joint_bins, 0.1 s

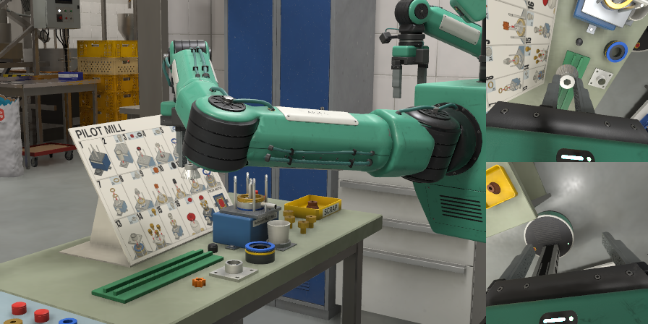R joints 123 60 -86 118 122 -110 64, 417 -283 304, 0 0 -100, 0 -100 0, 110. L joints 108 73 -88 109 101 -106 -34, 497 425 197, 0 1 -100, -95 -31 0, 23. Torso joints 578. Camera -549 1366 440, 68 -71 -17, -72 -69 0

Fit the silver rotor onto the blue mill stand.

128 128 128 128 128 128 128 255 128 121 131 133 132 129 144 0 128
